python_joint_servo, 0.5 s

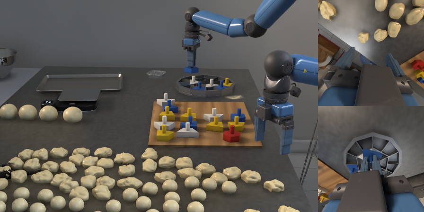R joints 68 33 66 0 -99 -16, 286 -725 112, 0 1 -100, -79 -61 0, 14. L joints -4 27 79 0 -105 4, 591 178 122, 0 0 -100, 0 -100 0, 94. Torso joints 721. Base. Camera 1429 1078 644, -45 -83 -33, -88 47 0
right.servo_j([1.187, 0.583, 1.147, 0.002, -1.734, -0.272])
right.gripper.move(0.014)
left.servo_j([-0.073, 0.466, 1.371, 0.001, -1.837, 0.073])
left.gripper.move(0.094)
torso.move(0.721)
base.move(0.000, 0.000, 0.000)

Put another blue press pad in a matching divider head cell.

right.servo_j([1.238, 0.701, 0.853, 0.000, -1.551, -0.343])
right.gripper.move(0.007)
